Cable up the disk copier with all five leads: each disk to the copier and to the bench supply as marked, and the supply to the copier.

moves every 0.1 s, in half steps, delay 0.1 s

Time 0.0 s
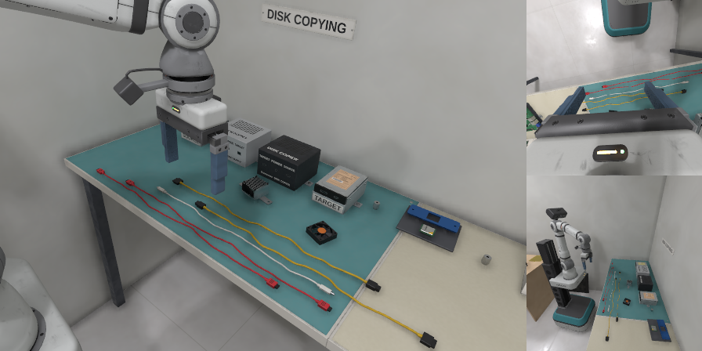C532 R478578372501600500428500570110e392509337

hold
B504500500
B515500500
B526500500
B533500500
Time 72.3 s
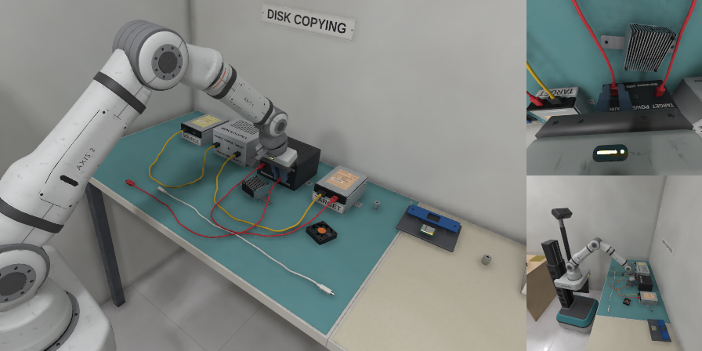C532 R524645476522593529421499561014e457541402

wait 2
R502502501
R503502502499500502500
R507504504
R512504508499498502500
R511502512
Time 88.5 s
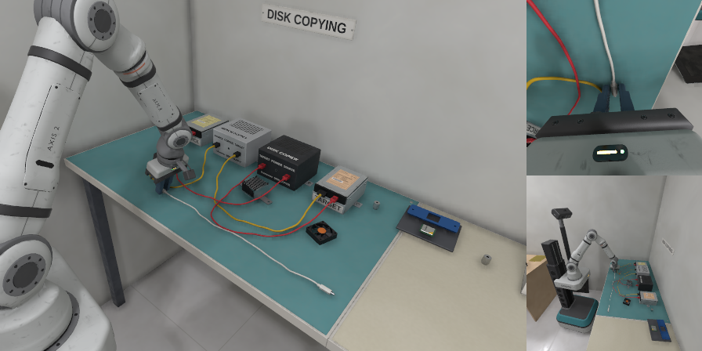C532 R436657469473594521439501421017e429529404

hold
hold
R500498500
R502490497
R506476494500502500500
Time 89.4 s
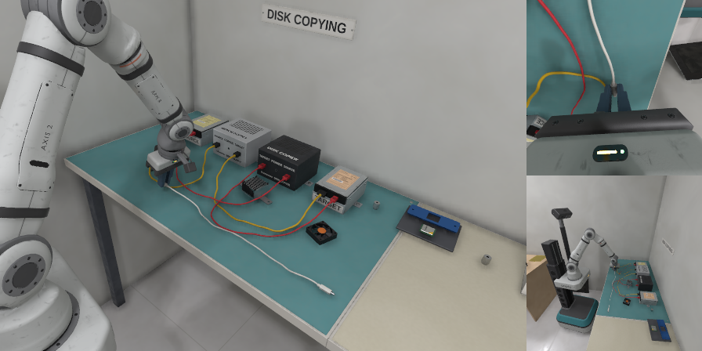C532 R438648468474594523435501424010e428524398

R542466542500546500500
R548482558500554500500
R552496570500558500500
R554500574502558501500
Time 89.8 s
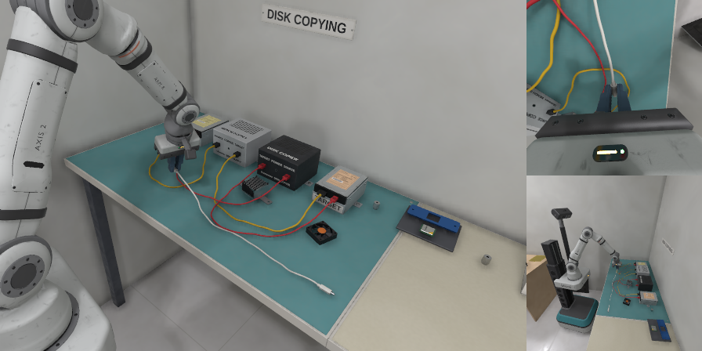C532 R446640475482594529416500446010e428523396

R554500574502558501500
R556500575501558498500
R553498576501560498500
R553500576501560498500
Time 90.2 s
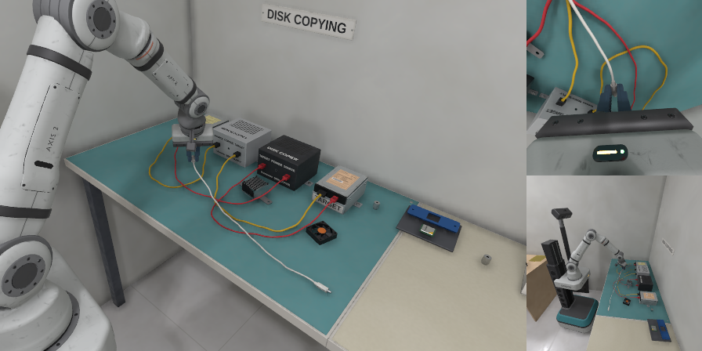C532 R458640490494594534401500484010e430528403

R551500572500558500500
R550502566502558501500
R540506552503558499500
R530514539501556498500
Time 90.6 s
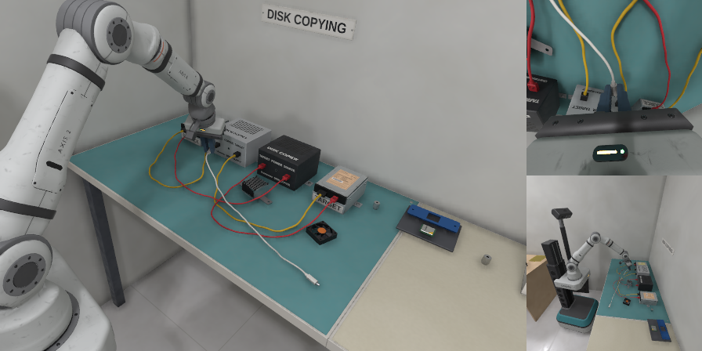C532 R468640505509594534403500525010e433536413

R517522525501548498500
R512526518501538498500
R508522513500524500500
R508514513500514500500
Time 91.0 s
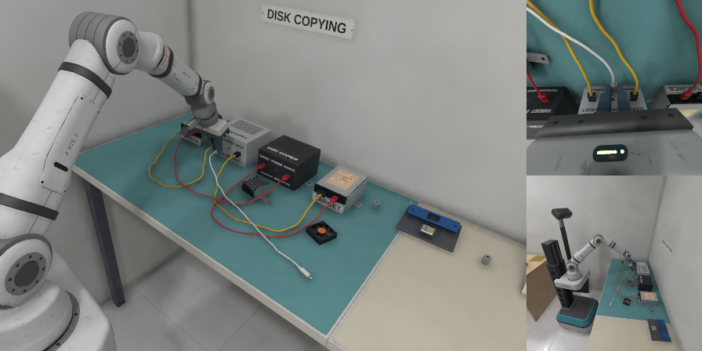C532 R473644511520593529417500556010e433542419

R507506507
R504502505
hold
hold
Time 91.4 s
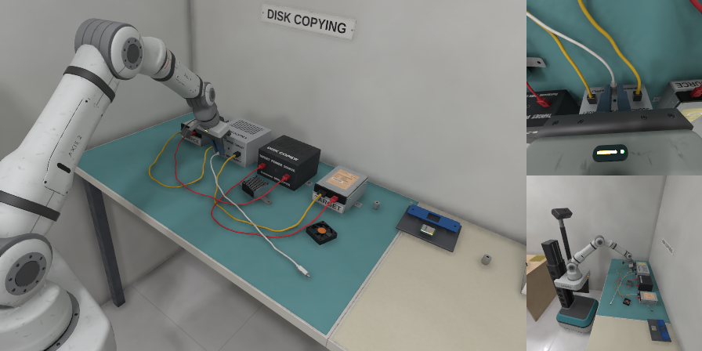C532 R474646513522593528421500561010e433545421

R500498500
hold
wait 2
R502500501
R503500502
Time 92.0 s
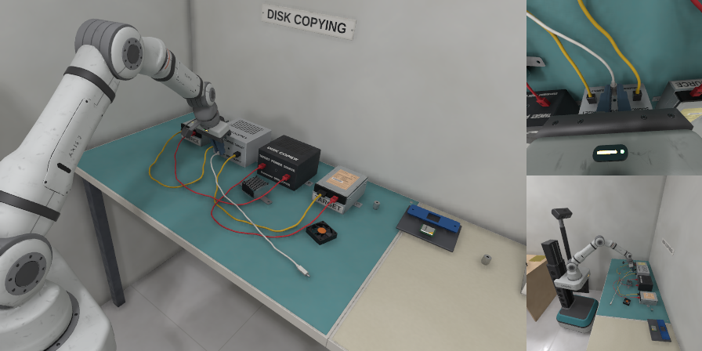C532 R475646513522593528421500561010e433545421

R508500505500502500500
R512498508
R514498512
R515500514
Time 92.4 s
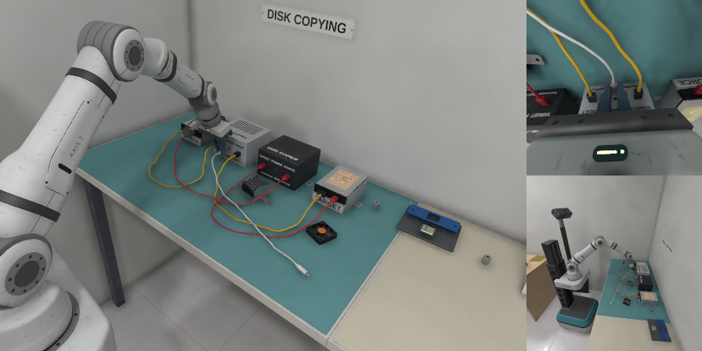C532 R476646514522593528421500562010e434546422

R512500518
R512500518
R516498520
R517498521503500499500
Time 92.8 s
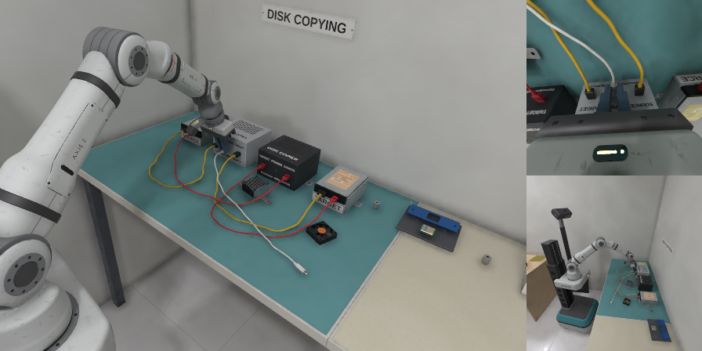C532 R478646516521594527421500562010e435549424

R519498522
R515498517
R513498516
R511498512
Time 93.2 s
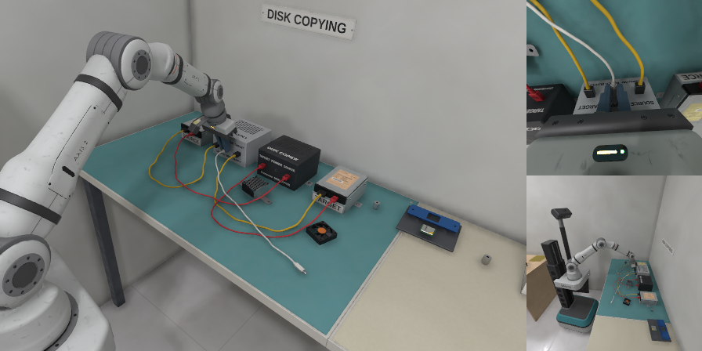C532 R479646517520595525421500562010e436551425

R507498507
R503498502
R502498501
R499498497
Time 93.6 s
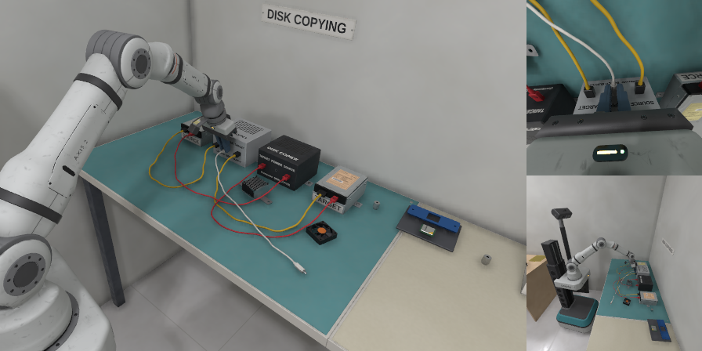C532 R479646517521594527421500562010e436550425

hold
hold
R499498497500500500510
R499498497500500500507
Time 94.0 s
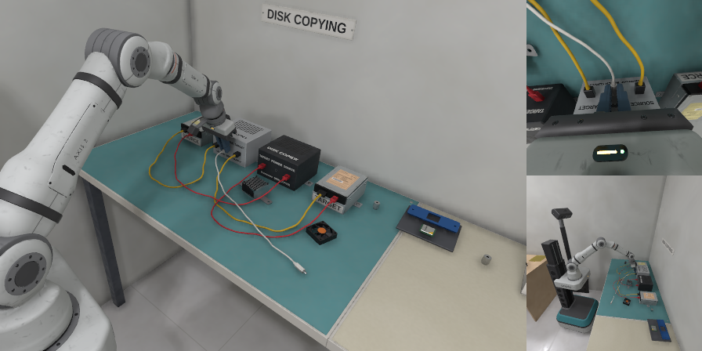C532 R479646517521594528421500562010e435549424

hold
hold
R500498500
R496492495
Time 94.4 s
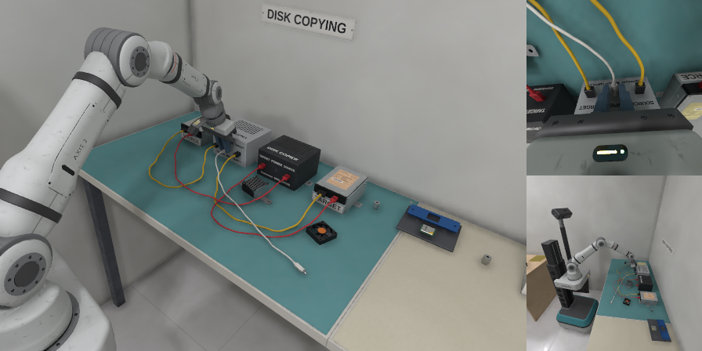C532 R478646517521594528421500562017e435549424

R492482490500502500500
R489470476500508500500
R491462463500518500500
R503466445500530500500
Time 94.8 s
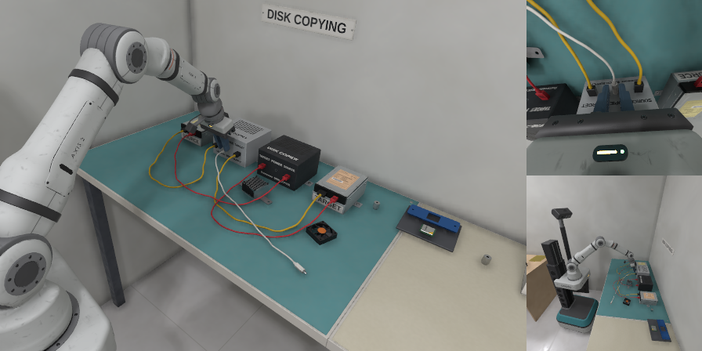C532 R477643515522594527423500563017e434546422

R519478427500540500500
R540490407500548500500
R554496392500552500500
R561498382500554500500
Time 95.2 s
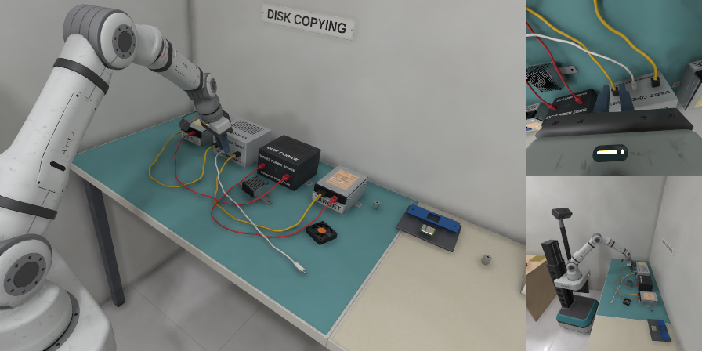C532 R481638500528594521442499581017e433537414

R563498379498556499500
R561498378498556499500
R561500378498556499500
R563500379500556500500
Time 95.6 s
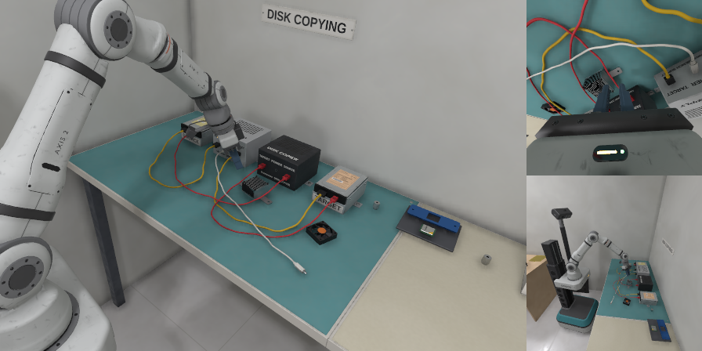C532 R493638476534594509477499597017e436531404

R563500379500556500500
R563500379499554502500
R563498379497554501500
R563498379498556499500
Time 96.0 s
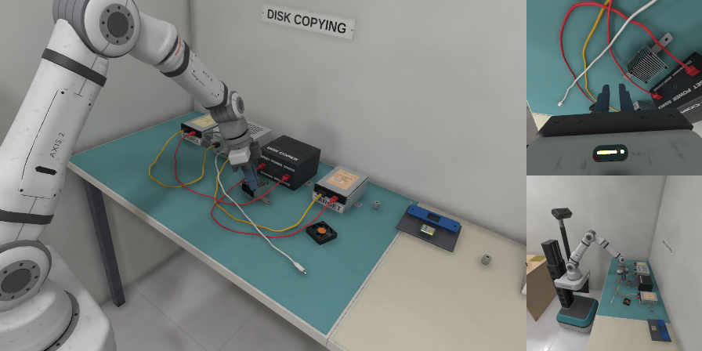C532 R506638451535594496516499599017e441527395

R562500380498556499500
R563500379500556500500
R562500380500554500500
R560502384498548499500
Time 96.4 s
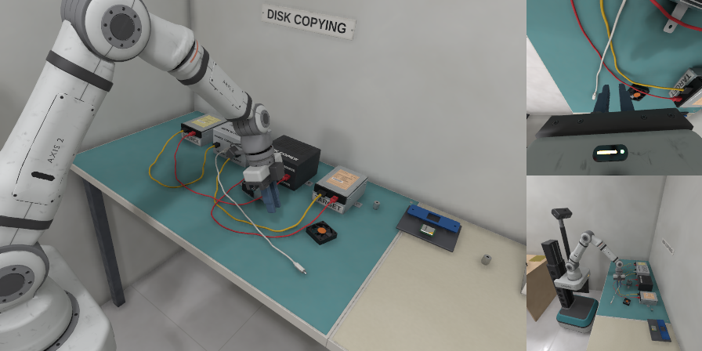C532 R519638426530594482553499585017e447526387

R555506390498540499500
R547518411500528500500
R534532434500518500500
R519542464
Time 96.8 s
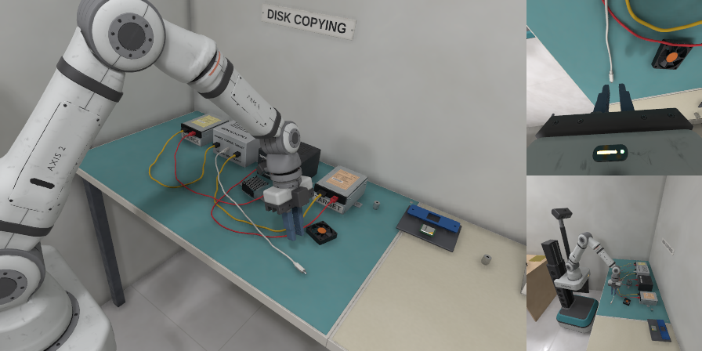C532 R530640404523594475575499566017e455527380

R508544484
R501536496
R500522500
R499510502
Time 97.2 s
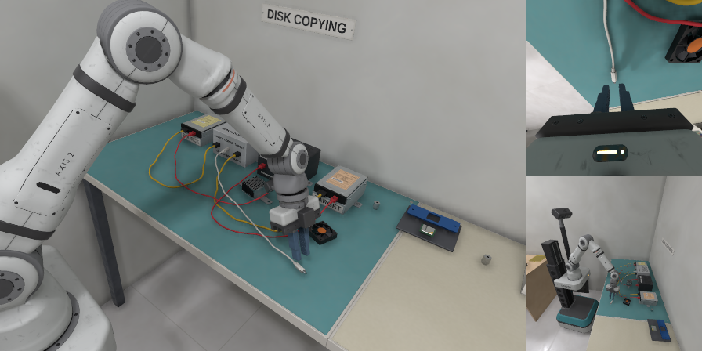C532 R533648399522594474578499563017e460531380

hold
hold
hold
R500502500
R502508501
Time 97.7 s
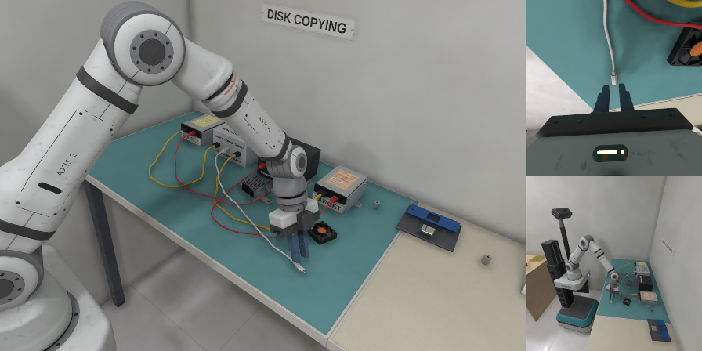C532 R533650399523594474577499563017e461531381

R501516503500502500500
R501522503
R499526502
R498526499
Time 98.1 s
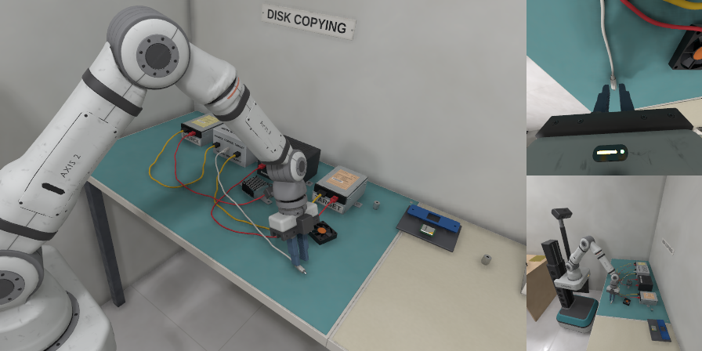C532 R533653399522594473578499563017e462533382

R500520500
R500512500500500500483
hold
hold
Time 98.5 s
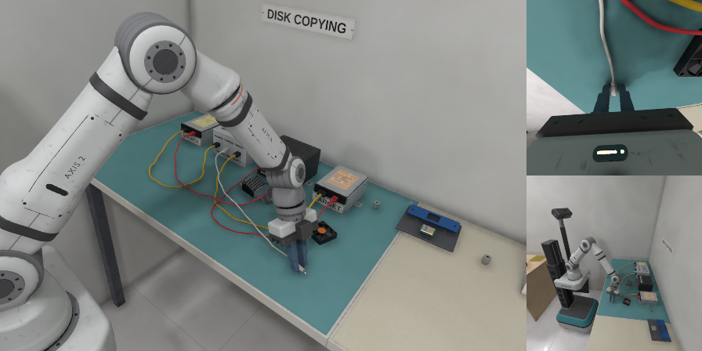C532 R533657399522594473578499563017e464535383

hold
hold
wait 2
R500488500
R499472502
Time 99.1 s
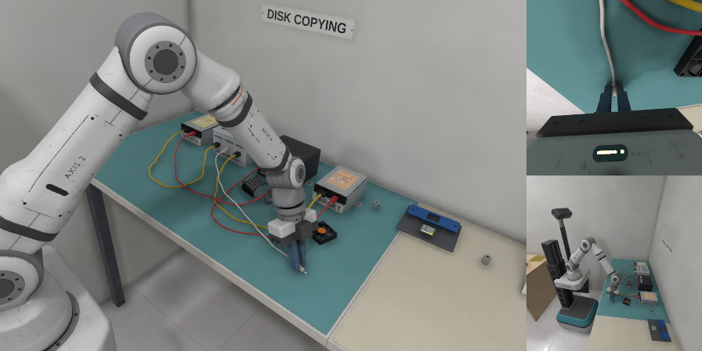C532 R533657399522594473578499563010e464535383

R495442504
R493416507
R493392510500496500500
R492380516500490500500
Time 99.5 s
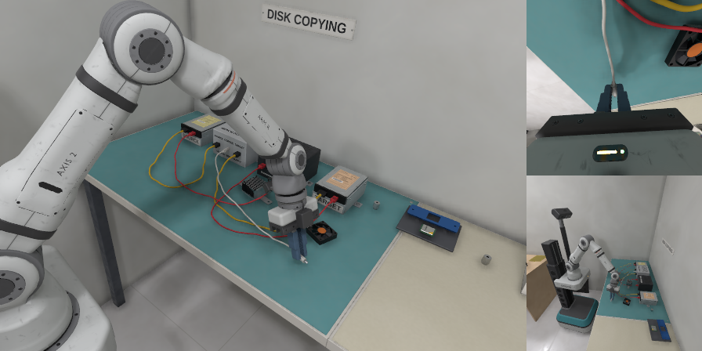C532 R532646400523594474578499563010e459530380

R486374536500476500500
R481376562498464499500
R474392591497454501500
R470416614499446502500
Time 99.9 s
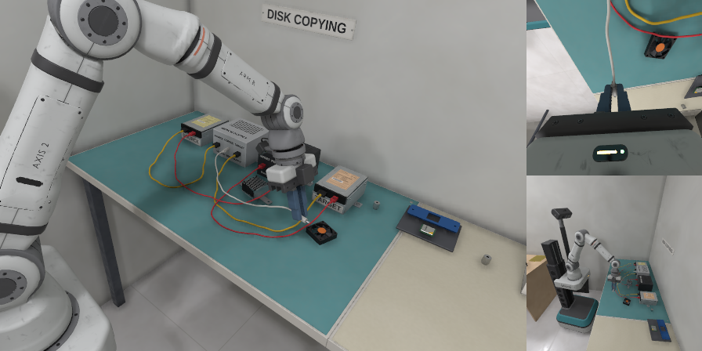C532 R529621407527594477567499574010e446521376

R468446629500442500500
R468470632500440500500
R470490633500440500500
R470500633502440501500
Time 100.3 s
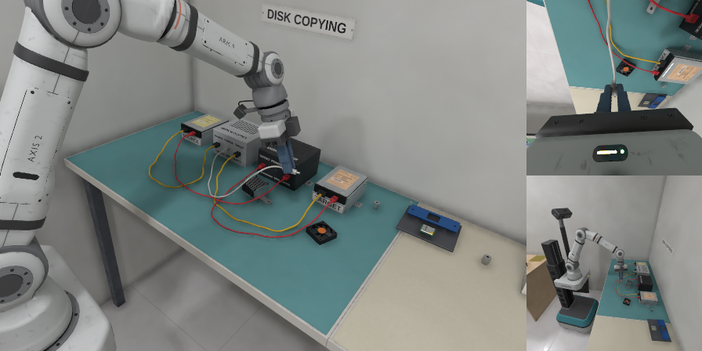C532 R523608432534593488533500594010e440520381

R470514633502442501500
R468526632502442501500
R471548624501442498500
R474566612501440498500
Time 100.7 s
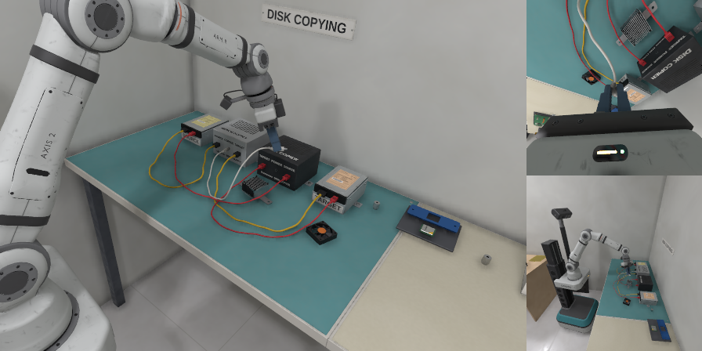C532 R516610460535594503492500600010e440525391

R480580585502440501500
R487590556502440501500
R496592528503442499500
R501590510503444499500
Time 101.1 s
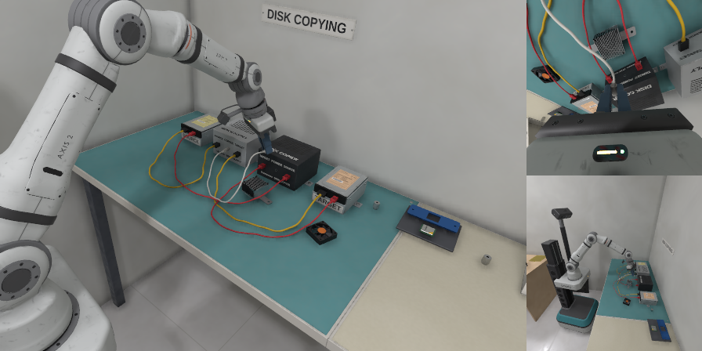C532 R512625478531593517451500587010e444532400

R504582505502452501500
R507570504500462500500
R509548508500476500500
R508530510500486500500
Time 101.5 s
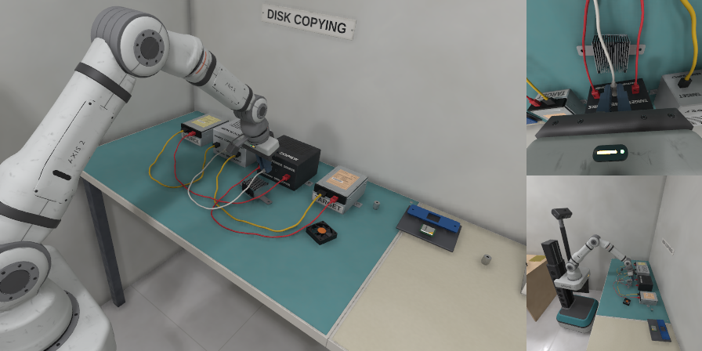C532 R513642481524593527425500566010e450537404

R506512509
R504504505
R503498502
hold
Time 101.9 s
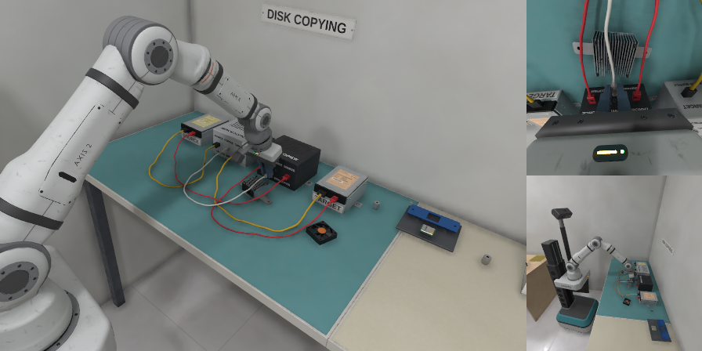C532 R514646482522593529421500561010e452540406

hold
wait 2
R502500501
R503500502
R507500507500498500500
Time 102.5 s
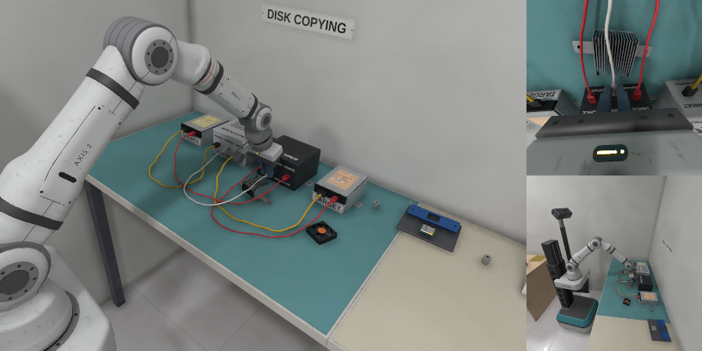C532 R514646483522593529421500561010e452541406

R511500509
R511500512
R513500513
R513498516
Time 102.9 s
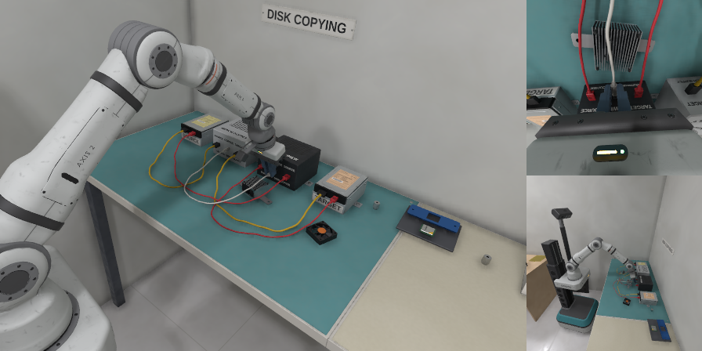C532 R516646485522593529420500561010e453542407

R513500516
R514498519
R516498520
R512498518
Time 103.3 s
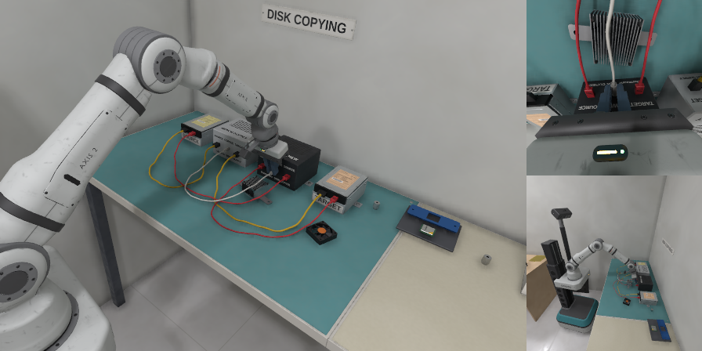C532 R518646487521594527420500561010e455545409

R512498518
R512498515
R510498514
R506498509
R502498504
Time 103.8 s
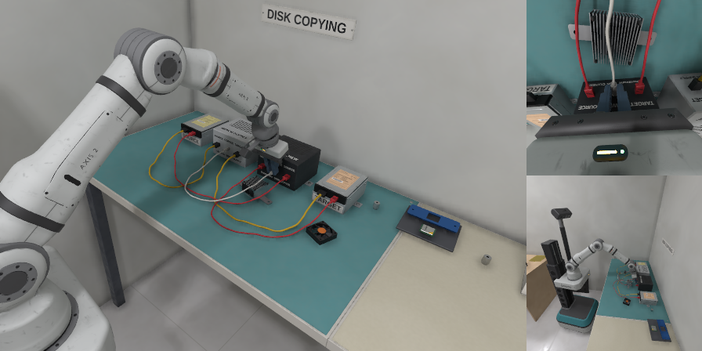C532 R518646487520594527421500561010e455546409

R500498500
R498498499
hold
hold
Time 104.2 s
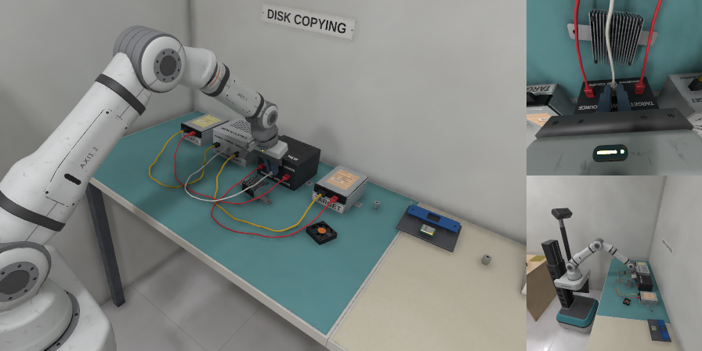C532 R518646487522593528421500561010e455544408

R498498499500498500510
R498498499500498500507
R498498499500500500500
hold
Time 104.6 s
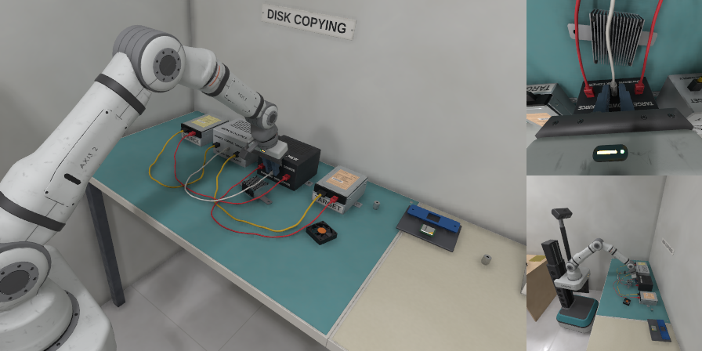C532 R518646486522593529420500560020e454544408

R499500497
R498498496
R496494495
R490484489
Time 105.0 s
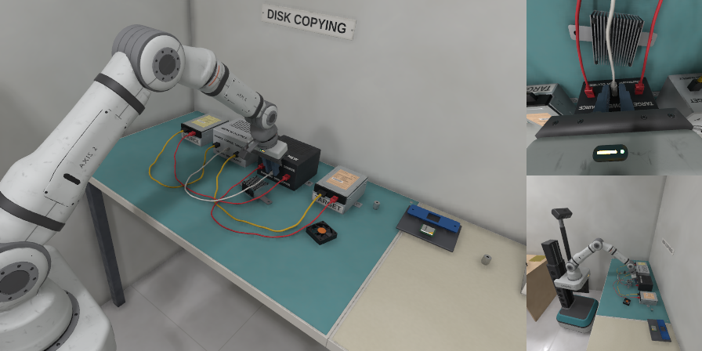C532 R518646486522593529420500560017e454544408

R488472482
R480452475
R476440467500500500540
R469432460500500500540
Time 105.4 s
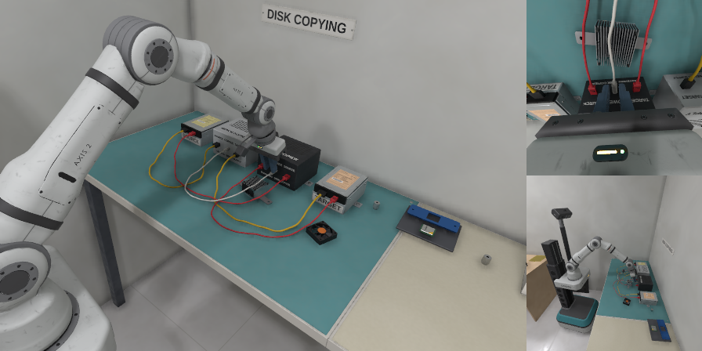C532 R515641483522593529420500560017e452539404

R464436453500500500540
R461446450500500500540
R463460451500500500535
R474478464
